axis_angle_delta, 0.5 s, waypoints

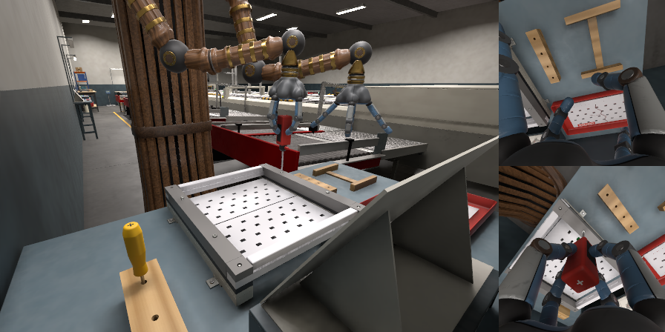R 426 253 261, -4 -3 -100, 100 0 -4, 35, tips 0 -26 178, 25 5 177, -6 29 178, -29 -3 179. L 517 519 238, 0 0 -100, -50 86 0, 54, tips 0 37 178, 143 0 160, 0 -36 179, -140 0 163. Base. Camera 1067 -336 420, -78 53 -33, 56 83 0

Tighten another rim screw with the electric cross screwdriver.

right position: -0.1 -0.2 -0.6; rotation: 0.13 -0.99 -0.03 0.5; gripper: 2.0; thumb: 0.2 2.2 -1.2; index: -3.0 -0.4 -1.9; middle: 0.5 -3.3 -2.0; ring: 3.5 0.2 -2.1
left position: 0.0 0.0 -0.1; gripper: 5.5; thumb: 0.0 0.0 0.0; index: 0.4 0.0 -0.4; middle: 0.0 -0.1 0.0; ring: -0.6 0.0 -0.6
base: 0.0 0.0 0.0
